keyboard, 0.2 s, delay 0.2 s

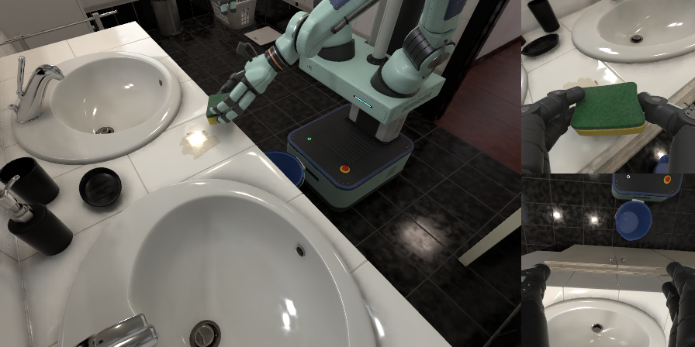R -158 342 1019, 0 100 0, 56 0 -83, 152, tips 0 -92 177, 15 90 178, -15 90 178. L -122 480 653, -79 61 -9, -3 10 99, 71, tips 0 49 177, 15 -41 178, -15 -49 178. Camera 1353, -2 77 64, 100 3 0

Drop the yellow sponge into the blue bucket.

L> d9 r1 w15 l1 x15
